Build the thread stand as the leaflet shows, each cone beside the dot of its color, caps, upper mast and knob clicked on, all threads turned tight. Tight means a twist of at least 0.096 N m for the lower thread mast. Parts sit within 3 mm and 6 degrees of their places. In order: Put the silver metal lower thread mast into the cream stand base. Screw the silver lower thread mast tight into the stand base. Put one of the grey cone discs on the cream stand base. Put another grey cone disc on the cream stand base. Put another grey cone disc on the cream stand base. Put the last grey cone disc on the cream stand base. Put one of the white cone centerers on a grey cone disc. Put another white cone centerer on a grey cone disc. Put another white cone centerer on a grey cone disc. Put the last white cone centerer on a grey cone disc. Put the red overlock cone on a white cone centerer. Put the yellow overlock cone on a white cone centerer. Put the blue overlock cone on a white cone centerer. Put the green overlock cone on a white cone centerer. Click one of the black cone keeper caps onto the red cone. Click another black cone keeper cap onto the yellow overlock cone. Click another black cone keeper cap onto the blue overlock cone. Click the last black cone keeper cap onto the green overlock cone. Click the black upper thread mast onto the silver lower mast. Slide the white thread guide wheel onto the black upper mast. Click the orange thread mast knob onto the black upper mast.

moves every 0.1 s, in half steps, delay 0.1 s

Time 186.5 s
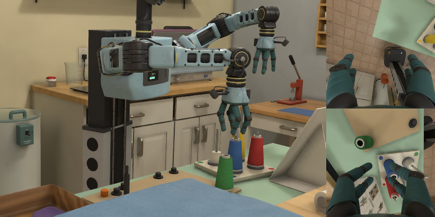C511 R556584626500600500455500589035t519475631i519526632m481525631r481475631e481530619 L603550753500600500451500413112t519566631i519434631m481434631r481566631e564509818

R459556397499512502500
R475554442
R488538474497504500500
hold
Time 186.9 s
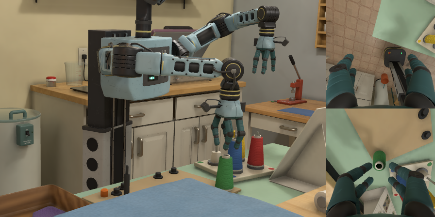C511 R550591611500600501460499592035t519475631i519526632m481525631r481475631e474533616 L602550753500600500451500413112t519566631i519434631m481434631r481566631e564509818

hold
hold
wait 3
R500500503
hold
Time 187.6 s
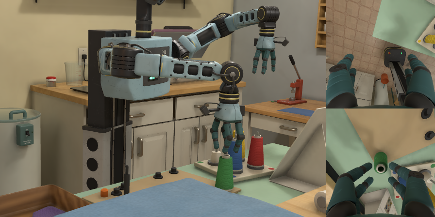C511 R550593609500600500461500592035t519475631i519526632m481525631r481475631e473534616 L603550753500600500451500413112t519566631i519434631m481434631r481566631e564509818

hold
hold
R497498503
hold
hold
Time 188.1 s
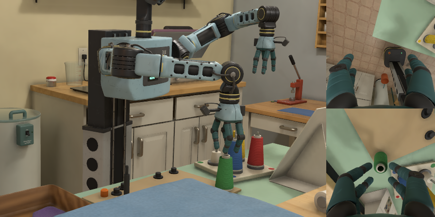C511 R550593610500600500461500592035t519475631i519526632m481525631r481475631e473534616 L603550753500600500451500413112t519566631i519434631m481434631r481566631e564509818

hold
R497512500
R497528500
R497542500
R499548502
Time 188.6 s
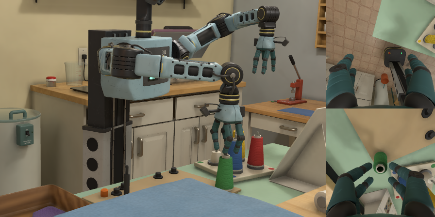C511 R550595610500600500461500592035t519475631i519526632m481525631r481475631e473534616 L603550753500600500451500413112t519566631i519434631m481434631r481566631e564509818

R500548500
R499544502
R499530502
hold
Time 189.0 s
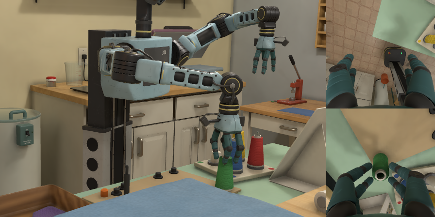C511 R550602610500600500461500592035t519475631i519526632m481525631r481475631e474537616 L603550753500600500451500413112t519566631i519434631m481434631r481566631e564509818

R497504500500500500500
hold
hold
hold
Rt500511500i500494499m500489500r500510500
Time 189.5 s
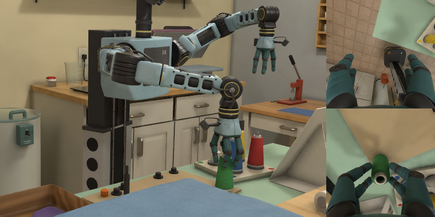C511 R550604610500600500461500592035t519475631i519526632m481525631r481475631e474538616 L603550753500600500451500413112t519566631i519434631m481434631r481566631e564509818

hold
Rt500505500i500494500m500495500r500505500
Rt500499500i500495500m500501500
Rt500502499i500499500m500497499r500502499
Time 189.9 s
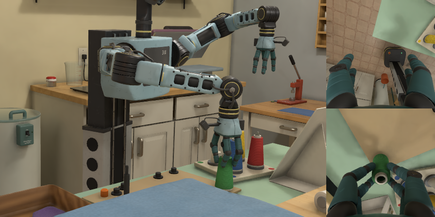C511 R550604609500600500461500592023t519482632i519521631m481520632r481481632e474538616 L603550753500600500451500413112t519566631i519434631m481434631r481566631e564509818

Rt500508498i500494498m500489497r500510497
Rt500513496i500487495m500482494r500517494
Rt500514494i500481492m500478491r500521491
R499486502
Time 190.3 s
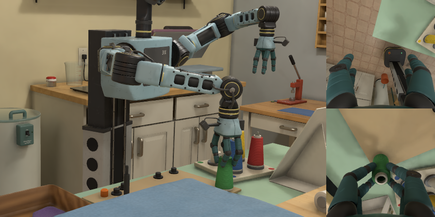C511 R550604609500600500461500592019t519484631i519519631m481518631r481484631e474538616 L603550753500600500451500413112t519566631i519434631m481434631r481566631e564509818

R499460502t499512495r500519492
R497424503t499511496
R496390507e499460502
R497372526e497454503
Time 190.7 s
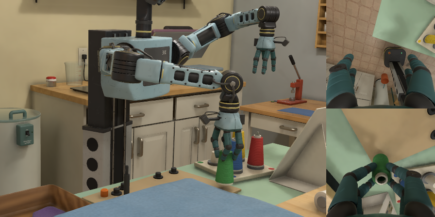C511 R550598610500600500461500592018t519485630i519519631m481518631r481484631e474537616 L603550753500600500451500413112t519566631i519434631m481434631r481566631e564509818

R498368556e505448507
R497380594
R495402630
R493424657
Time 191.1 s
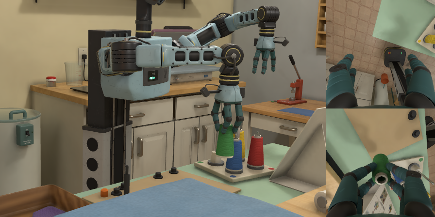C511 R550579618501600500461501592018t519485630i519519630m481518631r481484631e473529617 L603550753500600500451500413112t519566631i519434631m481434631r481566631e564509818

R493442672e531468516
R493454679e544468522
R493460679e552464528
R492472661
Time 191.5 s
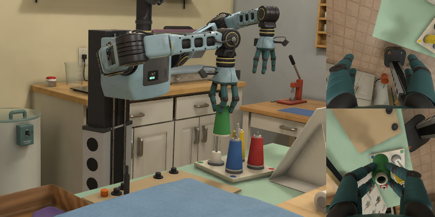C511 R549570644500600499461501592018t519485630i519519630m481518631r481484631e476524619 L603550753500600500451500413112t519566631i519434631m481434631r481566631e564509818

R494488625
R493502583
R494506545503500500500
hold
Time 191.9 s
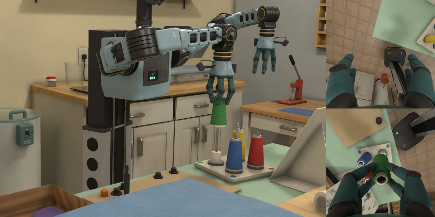C511 R549568663500600499461501592018t519485630i519519630m481518631r481484631e484521623 L603550753500600500451500413112t519566631i519434631m481434631r481566631e564509818

hold
hold
hold
R499506502
R500516500
